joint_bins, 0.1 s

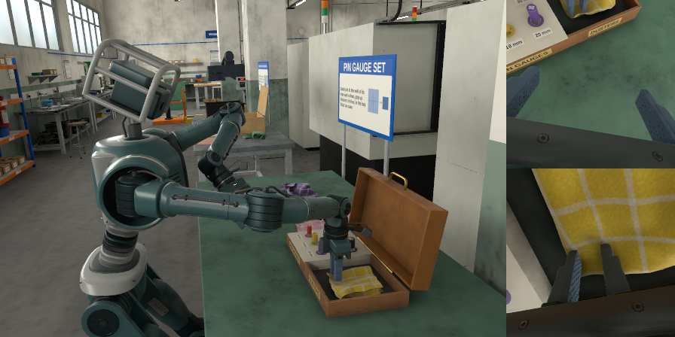R joints 86 25 -103 66 -87 74 -138, 569 -167 31, 0 1 -100, -2 -100 -1, 24. L joints 111 15 -106 134 -128 66 -86, 346 -58 188, 53 -42 -74, -63 -78 -2, 110. Torso joints 367. Base. Camera 210 -1159 634, 13 96 -26, 99 -14 -5

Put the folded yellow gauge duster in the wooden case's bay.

130 129 129 130 129 130 129 56 128 128 128 128 128 128 128 255 128 128 128 128
